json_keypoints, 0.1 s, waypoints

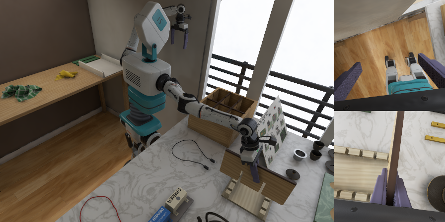R -37 -909 214, 8 -40 -91, -98 -21 0, 10. L 429 96 434, 0 0 -100, 0 -100 0, 128. Base. Camera -735 -1066 982, 55 60 -59, 75 -66 4
{"right": {"points": [-47.1, -860.9, 323.5, -22.5, -905.6, 213.9, -51.7, -912.0, 214.0]}, "left": {"points": [428.7, 95.6, 554.4, 428.8, 21.6, 434.4, 428.9, 169.6, 434.4]}, "base": [0.0, 0.0, 0.000]}

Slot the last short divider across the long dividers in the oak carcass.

{"right": {"points": [-48.2, -858.0, 353.8, -28.0, -902.7, 243.8, -47.6, -907.0, 243.7]}, "left": {"points": [428.8, 96.3, 554.3, 428.9, 22.2, 434.4, 429.0, 170.2, 434.2]}, "base": [0.0, 0.0, 0.001]}
